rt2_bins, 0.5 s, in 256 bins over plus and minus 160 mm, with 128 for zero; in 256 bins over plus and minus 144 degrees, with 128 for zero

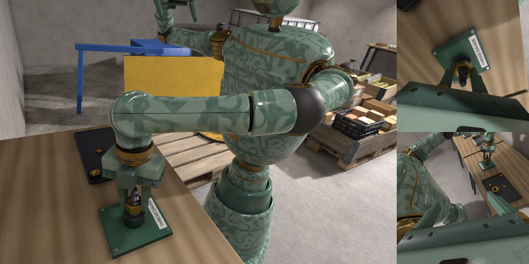R 301 -240 389, 13 77 -62, 98 -20 -4, 110. L 626 204 69, 0 1 -100, -73 69 0, 35. Camera 763 568 476, -53 -69 -50, -83 54 13

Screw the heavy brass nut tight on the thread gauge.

0 128 128 128 128 128 128 0 129 128 129 128 128 149 141
